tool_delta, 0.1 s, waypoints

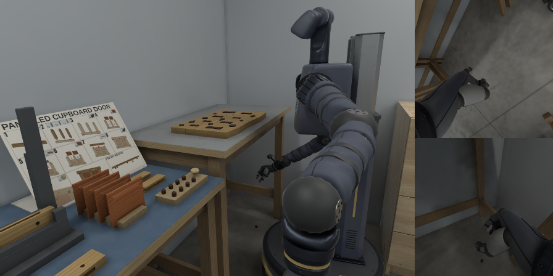R 307 752 1605, -58 80 -13, -23 -1 97, 18, tips 15 24 125, 15 70 126, 7 43 74, -10 40 66, -22 39 59. L 143 401 264, 39 77 -51, 66 -62 -42, 8, tips 35 -75 98, 21 -42 64, 4 -154 102, -10 -37 59, -22 -37 54. Base. Camera 1133, -1 27 96, 100 5 0

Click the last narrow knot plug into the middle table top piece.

R503508513498503503500t500500500i500500500r500500499l500500500 L499501499501500500497t499497497i500501500m500501501r500500500l500500501 B500500499
